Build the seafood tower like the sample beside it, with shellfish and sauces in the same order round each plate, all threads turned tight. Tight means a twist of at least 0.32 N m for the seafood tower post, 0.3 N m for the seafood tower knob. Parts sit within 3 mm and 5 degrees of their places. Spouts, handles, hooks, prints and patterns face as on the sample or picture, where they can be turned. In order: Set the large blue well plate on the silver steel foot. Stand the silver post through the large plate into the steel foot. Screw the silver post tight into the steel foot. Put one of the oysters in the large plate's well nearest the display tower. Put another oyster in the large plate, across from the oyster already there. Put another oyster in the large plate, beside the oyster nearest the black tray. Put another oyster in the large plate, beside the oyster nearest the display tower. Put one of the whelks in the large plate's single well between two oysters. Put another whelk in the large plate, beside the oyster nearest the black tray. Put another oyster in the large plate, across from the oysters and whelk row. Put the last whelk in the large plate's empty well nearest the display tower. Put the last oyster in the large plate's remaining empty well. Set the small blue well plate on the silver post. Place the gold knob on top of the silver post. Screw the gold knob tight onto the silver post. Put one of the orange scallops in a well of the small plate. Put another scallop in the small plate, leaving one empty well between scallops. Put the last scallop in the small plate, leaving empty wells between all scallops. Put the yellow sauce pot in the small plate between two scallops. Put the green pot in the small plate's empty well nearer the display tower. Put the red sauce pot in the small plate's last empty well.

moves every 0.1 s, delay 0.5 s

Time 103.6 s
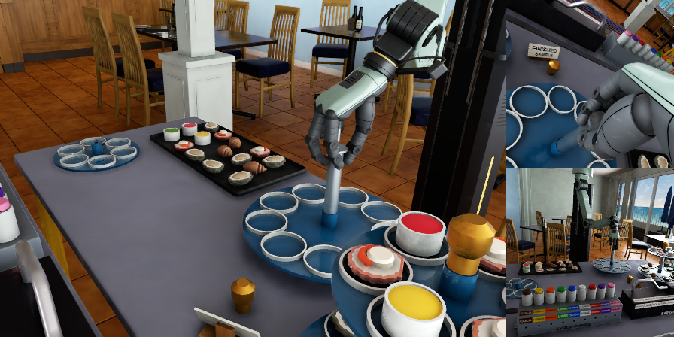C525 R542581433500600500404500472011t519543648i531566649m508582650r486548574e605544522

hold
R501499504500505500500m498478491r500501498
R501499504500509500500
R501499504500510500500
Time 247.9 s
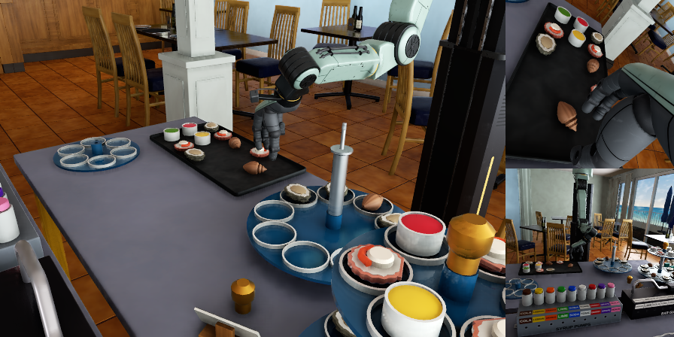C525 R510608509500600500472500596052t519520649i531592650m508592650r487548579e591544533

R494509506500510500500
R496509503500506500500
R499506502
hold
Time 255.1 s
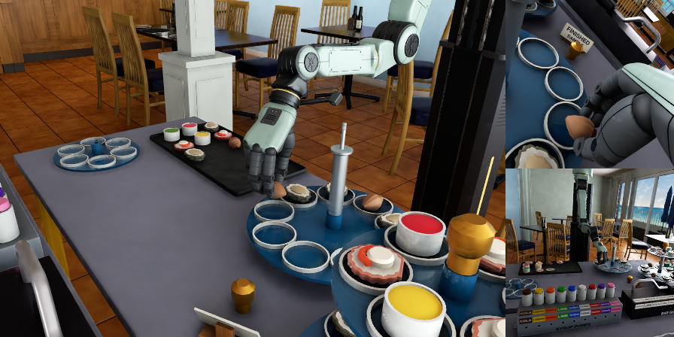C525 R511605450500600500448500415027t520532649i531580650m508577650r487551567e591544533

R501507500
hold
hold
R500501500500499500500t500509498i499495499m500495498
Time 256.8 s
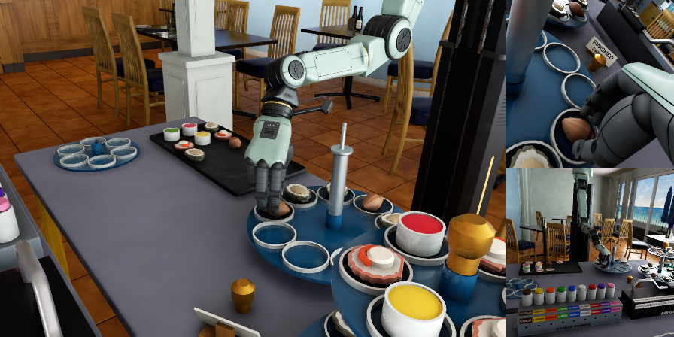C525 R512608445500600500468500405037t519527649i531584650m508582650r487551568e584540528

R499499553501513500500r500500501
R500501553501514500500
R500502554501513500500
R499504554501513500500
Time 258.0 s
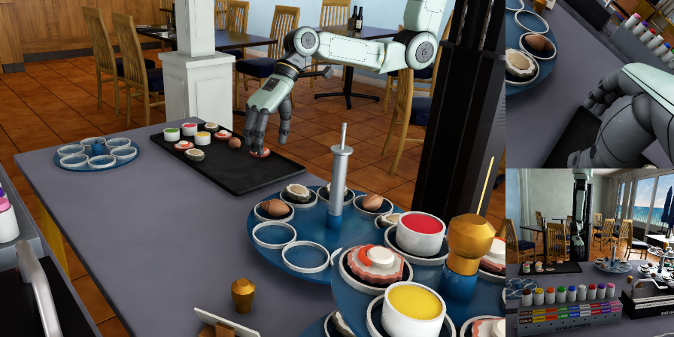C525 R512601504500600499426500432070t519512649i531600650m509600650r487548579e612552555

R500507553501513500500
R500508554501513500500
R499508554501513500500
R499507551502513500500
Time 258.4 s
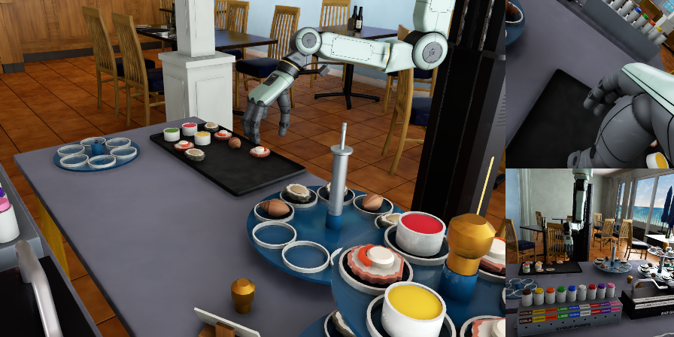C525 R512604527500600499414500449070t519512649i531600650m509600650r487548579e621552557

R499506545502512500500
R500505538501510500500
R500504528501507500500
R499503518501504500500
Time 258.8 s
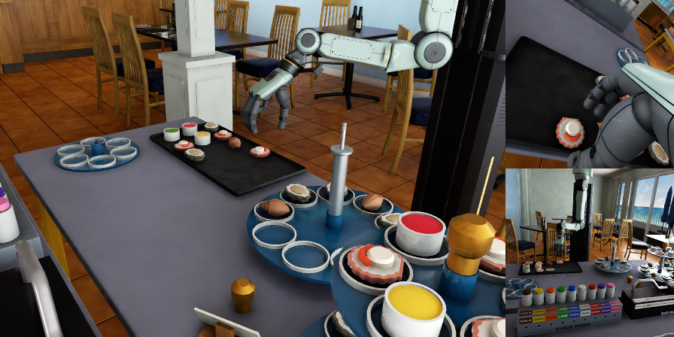C525 R512607551500600498406499467070t519512649i531600650m509600650r487548579e624552557

R499501509
hold
hold
hold
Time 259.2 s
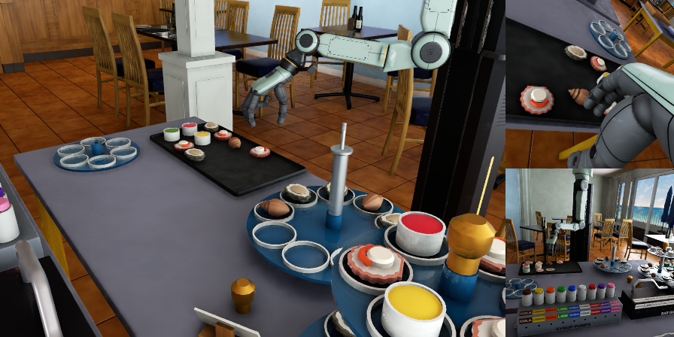C525 R512609571500600499401500484070t519512649i531600650m509600650r487548579e623552557

B504500500
B515500500
B528500500
B537500499
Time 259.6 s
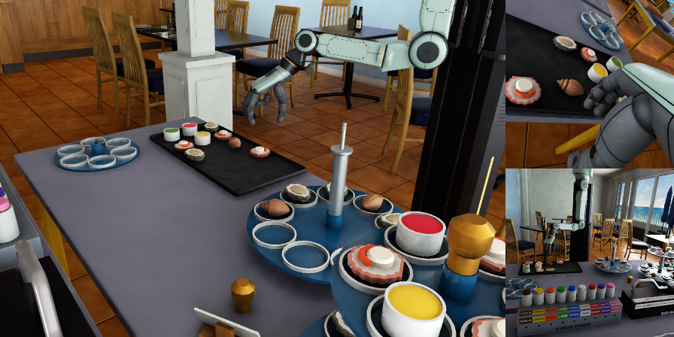C525 R511610576500600499401500488070t519512649i531600650m509600650r487548579e623552557

B537500499
B530500499
B516500500
B506500504
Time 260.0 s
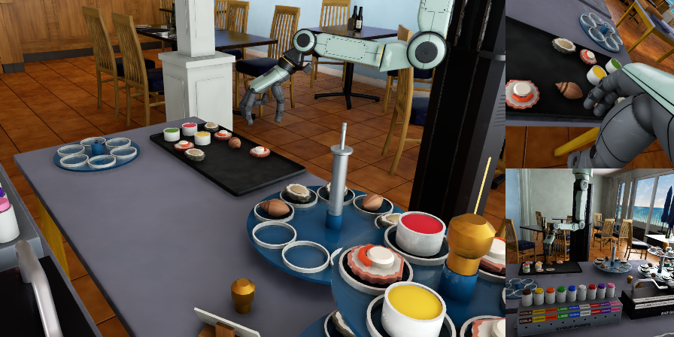C525 R508609575499600499401499488070t519512649i531600650m509600650r487548579e620552556

B508500515
B518500529
R496503497 B527501542
B534502551
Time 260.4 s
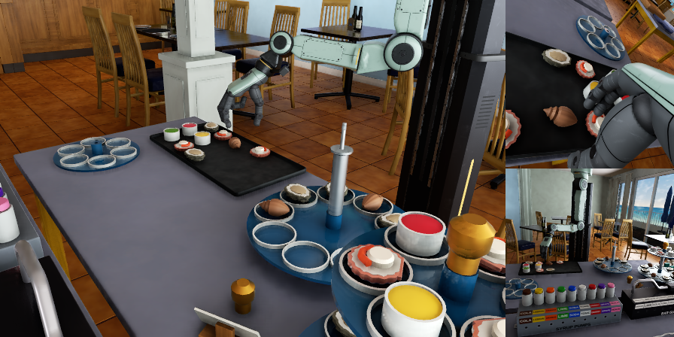C525 R493611570500600500401500488069t519512649i531600650m509600650r487548579e605552552

B538502554
B538502554
B535502553
B532501548
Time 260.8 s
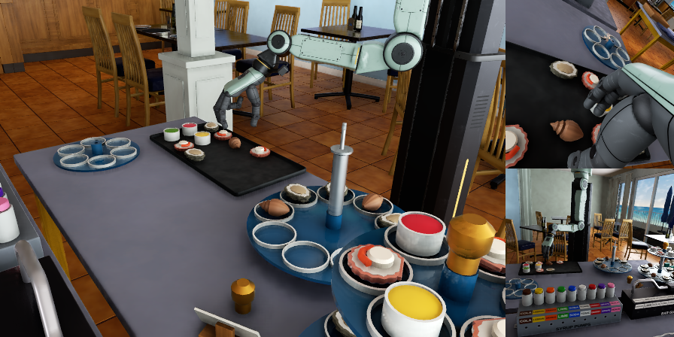C525 R491609564499600499401499484070t519512649i531600650m509600650r487548579e601552550

B527501538
B519501529
B510500516
R502498503
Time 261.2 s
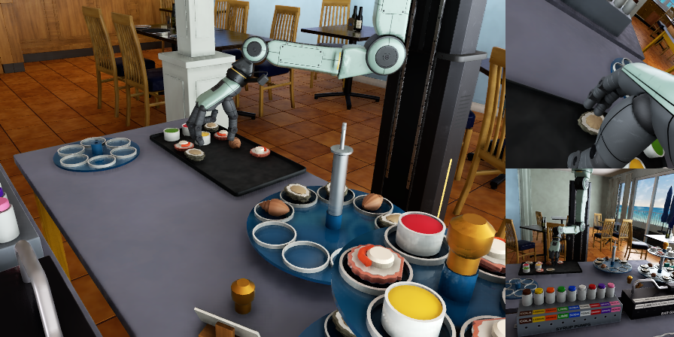C525 R474610531500600500406500465070t519512649i531600650m509600650r487548579e588552540

hold
hold
hold
hold
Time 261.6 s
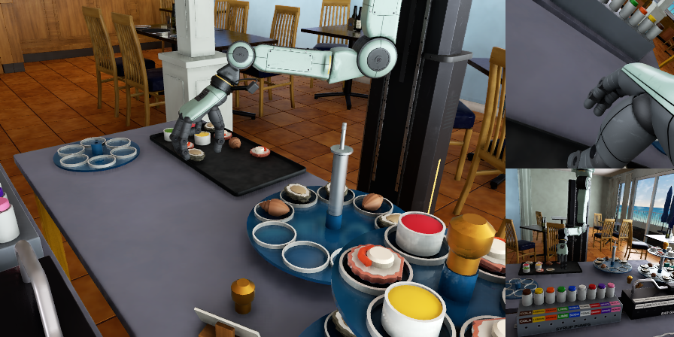C525 R467611511500600500411500455070t519512649i531600650m509600650r487548579e579552532

hold
hold
hold
R500499507500502500500
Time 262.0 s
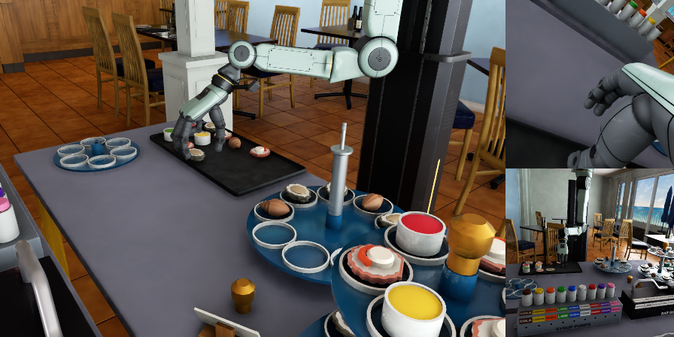C525 R468610512500600500411500455070t519512649i531600650m509600650r487548579e578552531

R499499514500503500500
R500498523500505500500
R500497532500508500500
R500495541500510500500
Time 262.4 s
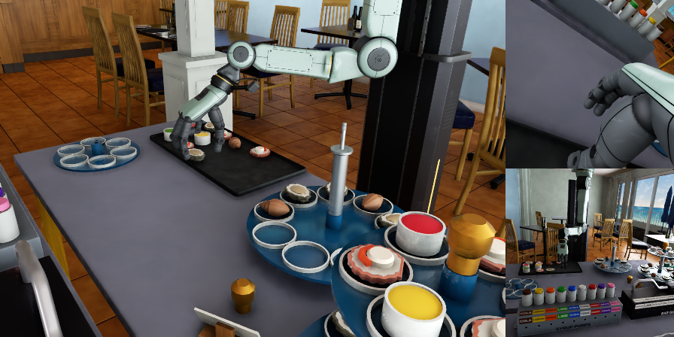C525 R467610512500600500411500455070t519512649i531600650m509600650r487548579e578552531

R500495547500512500500
R500496549501512500500
R500497550501512500500
R500498550501512499500
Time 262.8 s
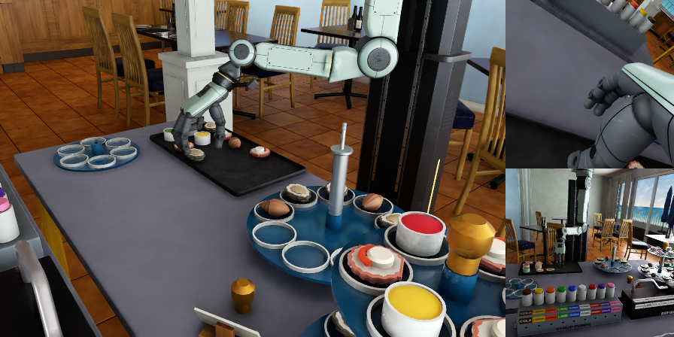C525 R467610520500600499408500461070t519512649i531600650m509600650r487548579e579552531

R500499550501512499500
R500500551501513500500
R500501551501513500500
R499502551501512500500
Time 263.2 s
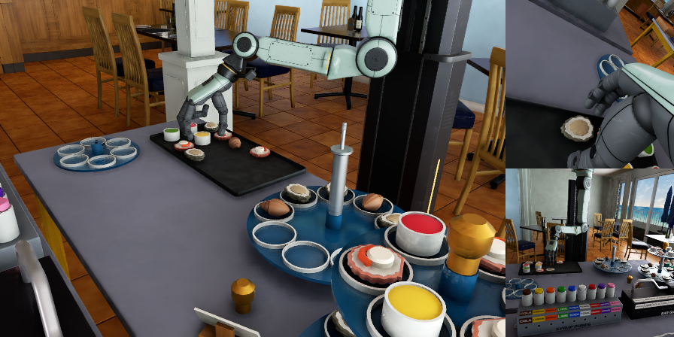C525 R467608540499600499402499478070t519512649i531600650m509600650r487548579e579552531

R499504550501512499500
R500505550502512499500
R500506548502512500500
R499507541501511500500
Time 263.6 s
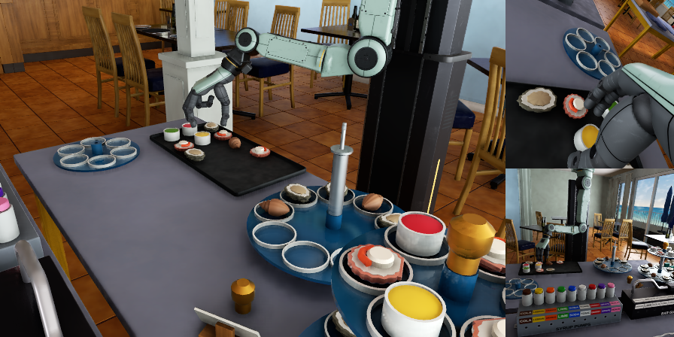C525 R468607563500600498400499497070t519512649i531600650m509600650r487548579e576552532

R500508533501508500500
R500510522501505500500
R500509512501503500500
R500505505
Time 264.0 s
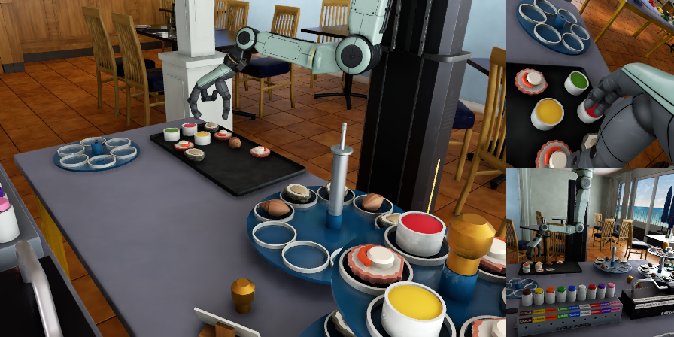C525 R467609585500600499401500515070t519512649i531600650m509600650r487548579e570552536

R500502501
hold
R500500499
R499500499t500502500i500499500m500498500
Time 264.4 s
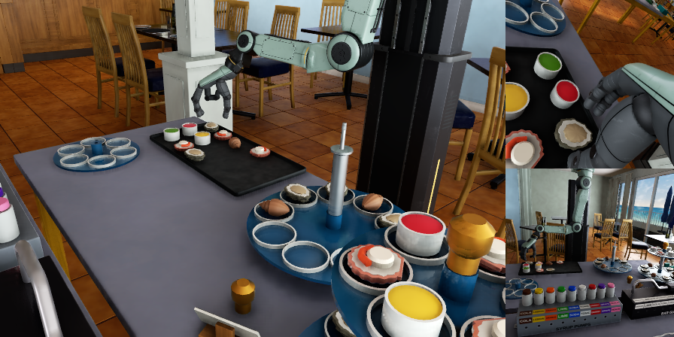C525 R467613598500600499403500526070t519512649i531600650m509600650r487548579e565551541

R498504498500499500500t500505500i500495500m500495500
R497509497500498500500m500494500
R497513497t500504500i500495500m500494500
R498515498500499500500t500504500i500495500m500494500
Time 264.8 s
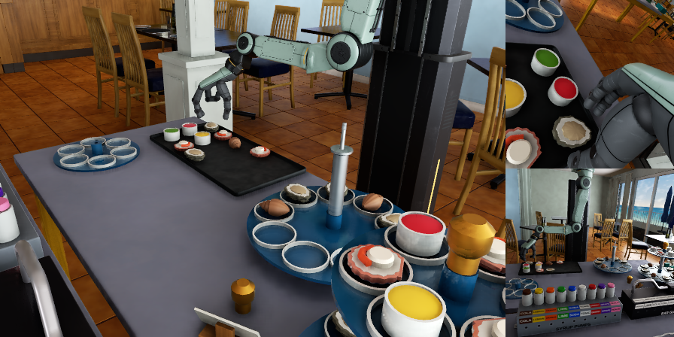C525 R467614599500600500404500527070t519512649i531600650m509600650r487548579e565551542

R499514499t500504500i500495500m500494500
R500511500t500504500i500494500m500494500
R500506500t500504500i500494500m500494500
Rt500504500i500494500m500500499
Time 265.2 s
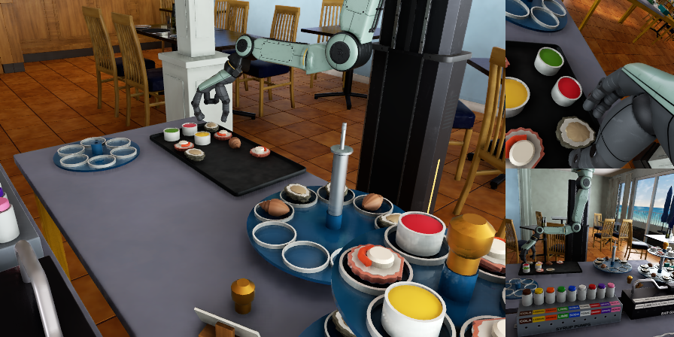C525 R467617598500600500403500525061t519516649i531596650m509595650r487548579e564551542

Rt500499500i500494500
Rt500501499i500499499m500498499
Rt500506499i499497499m500495500r500500499
Rt501512498i499496499m499493499r500500496
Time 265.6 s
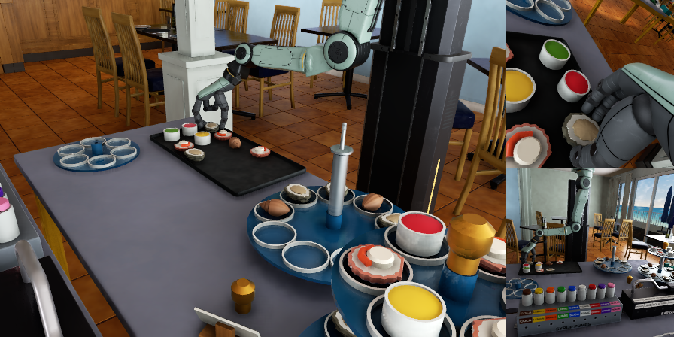C525 R466623598500600500403500524050t519520649i531590650m508588650r487548579e563550543

Rt501513498i499495499
Rm500494498r500500496
Ri500494499r500500497
R500500500r500500497
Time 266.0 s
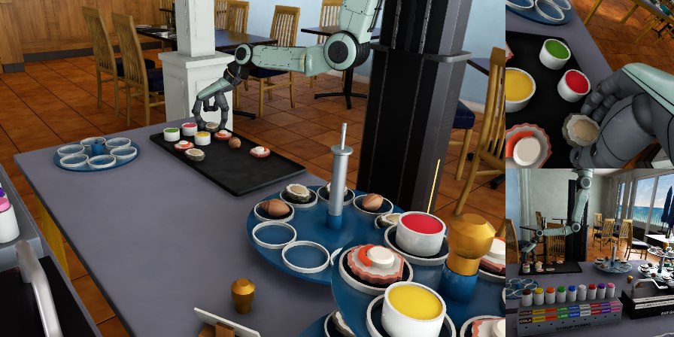C525 R466623598500600500403500524048t519519649i531586650m509587649r487548579e563550543

Rr500501497
hold
R500499500r500501497
R500492500
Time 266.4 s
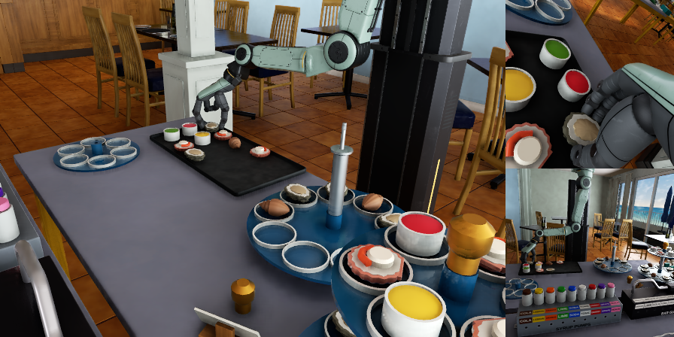C525 R466623598500600500403500524046t520521648i530586650m508586650r487549575e563550543

R500484499r500501497
R501475492500501500500
R503469482
R505472468500502500500r500501499
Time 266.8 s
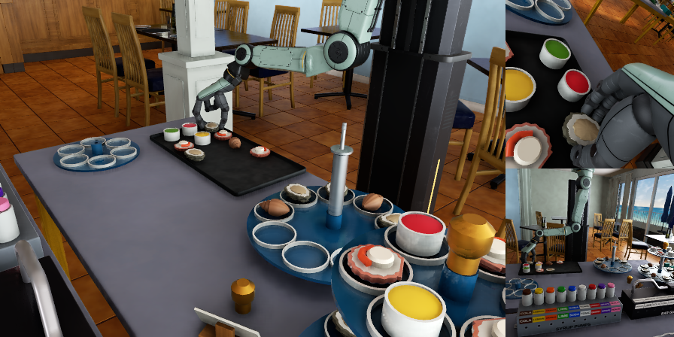C525 R466623598500600500403500524046t520521648i531585650m509586649r487549572e563550543

R506480456500504500500
R507488449500505500500
R507493447500504500500
R507496447499504500500
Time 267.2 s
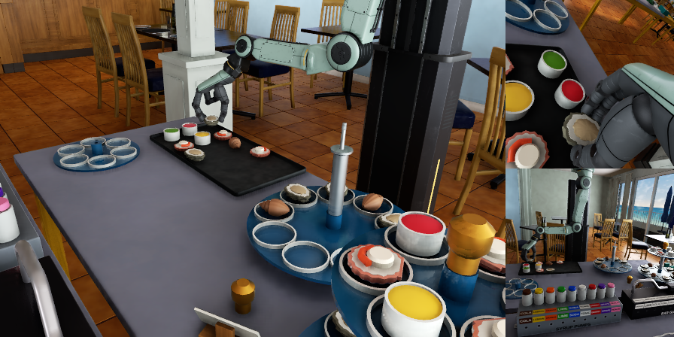C525 R466614595500600500403500525046t520521648i531585650m509586649r487551568e565551541

R507498447499504500500
R507498448499504500500
R507498449499504500500
R507498450499504499500
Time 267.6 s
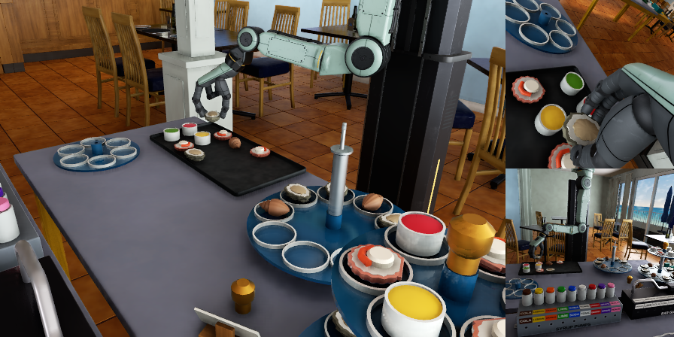C525 R469606575500600500405499531046t520521648i531585650m509586649r487551567e575552533

R507498451499504499500
R506497452499504500500
R506497452499504500500
R507498451499504500500
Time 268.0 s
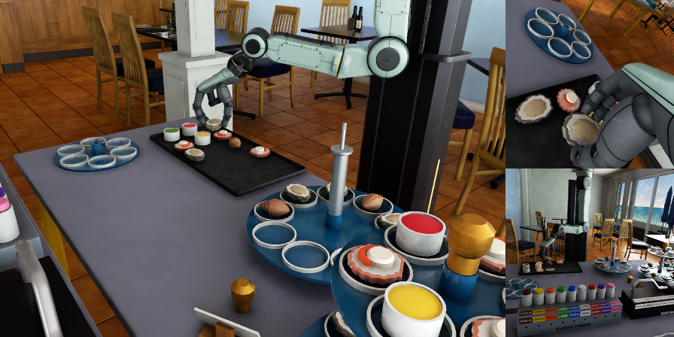C525 R472605552499600501407499537046t520521648i531585650m509586649r487551567e586552529

R507498451499504499500
R506498451499504499500
R506498449499504499500
R507498447499504499500
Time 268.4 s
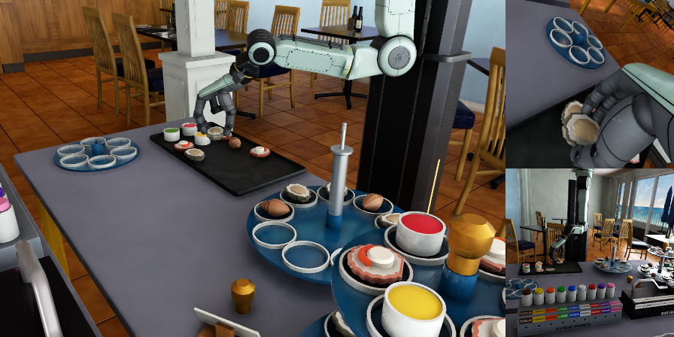C525 R475603530499600501410499543046t520521648i531585650m509586649r487551567e590551533

R507497446499504499500
R507497446499504499500
R508498446499505499500
R510498447499505499500
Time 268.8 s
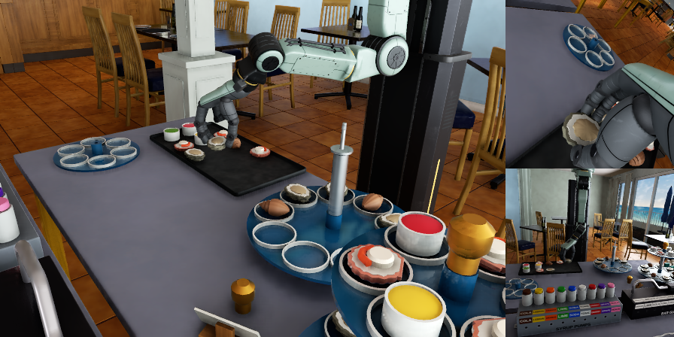C525 R478602508499600501413499549046t520521648i531585650m509586649r487551567e585552535

R512498447499504499500
R514499448499504498500
R515499449499504498500
R517499449499504499500
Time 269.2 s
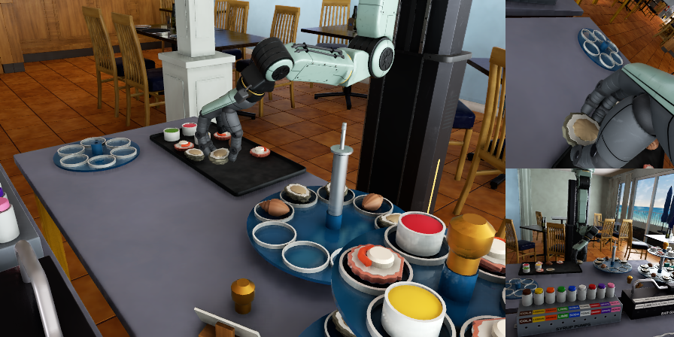C525 R482601484499600501417498555046t520521648i531585650m509586649r487551567e575552530

R520500450499505499500
R524501452500505499500
R527502454500504499500
R530502455499504499500m499493498
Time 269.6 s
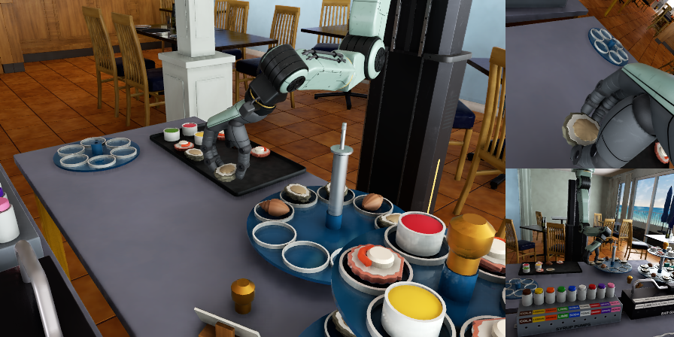C525 R488601461499600501421499561046t520521648i531585650m509586649r487551567e566550517

R533503458499504499500
R535504461499504499500
R536505462499504499500
R534507464500503499500
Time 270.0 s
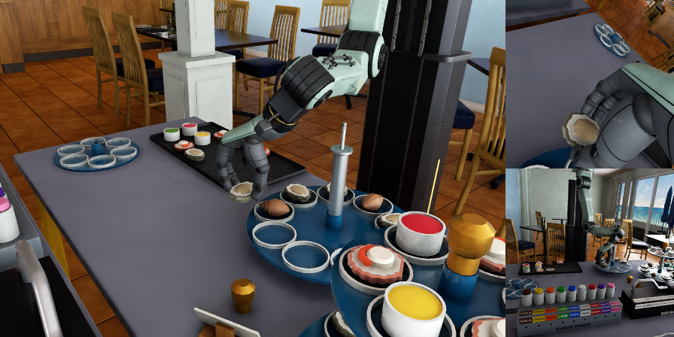C525 R496601441499600501425499566046t520521648i531585650m509586649r487551567e562546501

R529509470500503499500
R522510477
R512511487499501499500
R505509495
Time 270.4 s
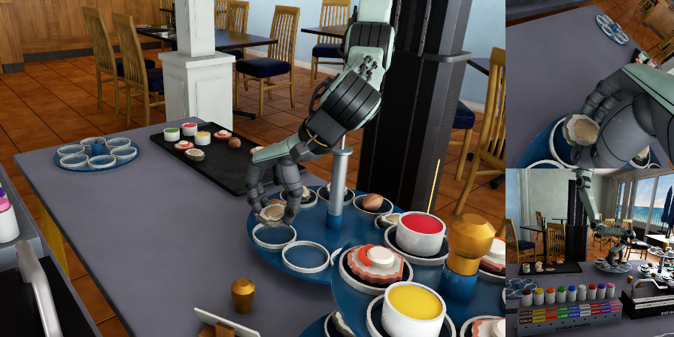C525 R513603420499600500430499572045t520521648i531585650m508586649r487551567e562540485

R501504499
hold
hold
R500500500
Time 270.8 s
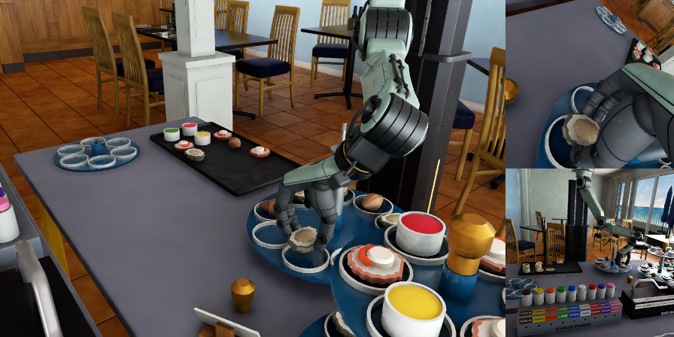C525 R524607408499600501433499574045t520521648i531585650m508586649r487551567e565531471

R500502500
R499505500
R499506500
R499504500
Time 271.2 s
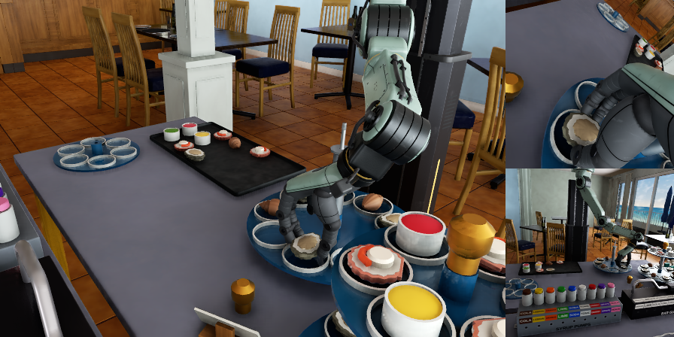C525 R525609407500600500433500575045t520521648i531585650m508586649r487551567e565530469

hold
hold
Rt500511499i499496499m500494498
R500501500t500504500i500498500m500498500
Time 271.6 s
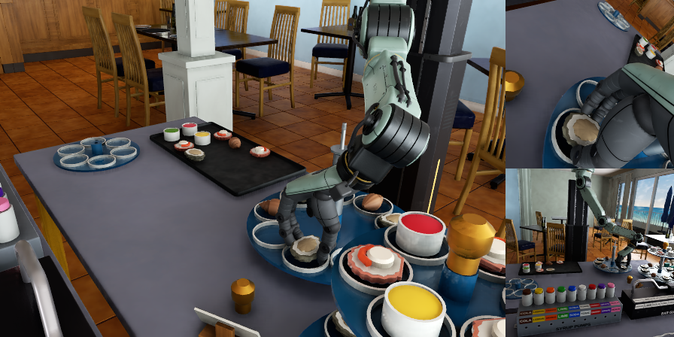C525 R525610407500600500433500575045t520521648i531585650m508586649r487551567e565529468

R500501500t500499500i500501500m500501500
hold
Ri500501500m500501500
R500499500t500499500i500501500m500501500
R500493500t500498500i500502500m500502500
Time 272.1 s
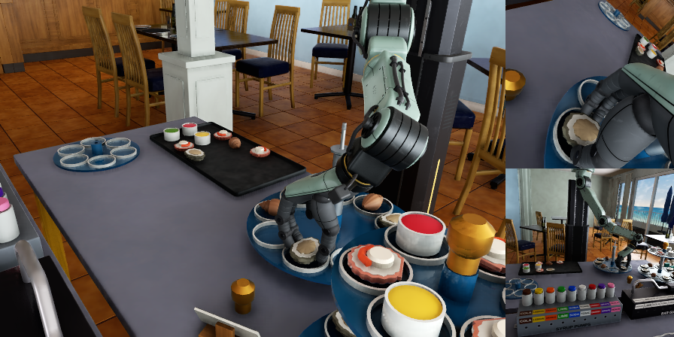C525 R525611407500600500433500575046t520521648i531585650m508586649r487551567e565529468

R499486501t500495500i500507500m500507500r500499502
R497483507500498500500t500497500i500507500m500507500r500499506
R494482513500497500500t500499500r500497508
R490484523500496500500t500502500r500498508
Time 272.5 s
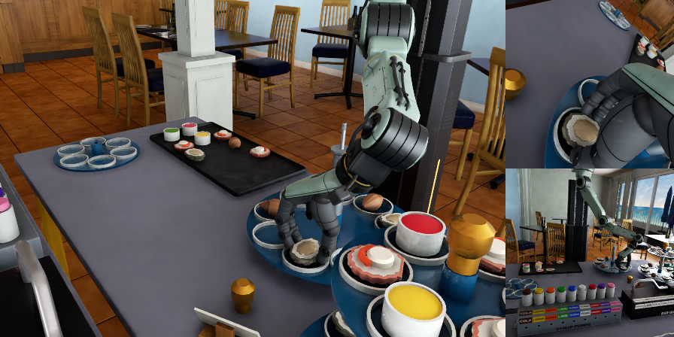C525 R525611407500600500433500575049t519519648i531587650m508587650r487551567e565529468

R486486529500494500500i500501500r500499506
R484488534501492501500r500500504
R482489539501491501500
R480490543500491500500
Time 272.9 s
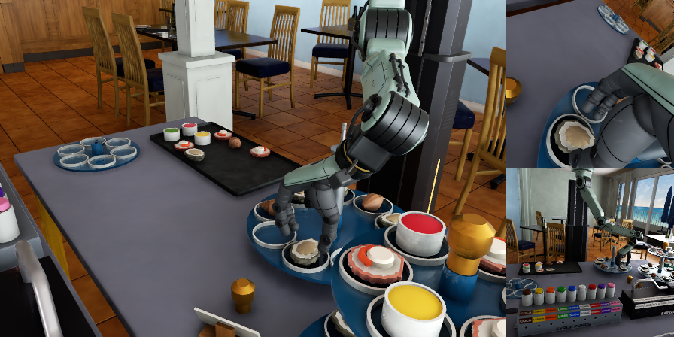C525 R524605409500600500432500573059t519515648i531593650m508594650r487550571e565532471

R478489545500490500500
R478489546501490501500
R478490547501490501500
R478490547501489500500
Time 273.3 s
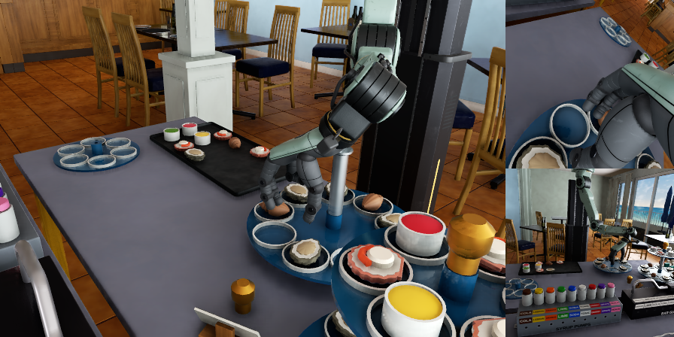C525 R518599422500600500425500566058t519517648i531595650m508595650r487548579e566541486

R478489546500489501500
R478489546500490501500
R478489546501490501500
R478489546501490501500
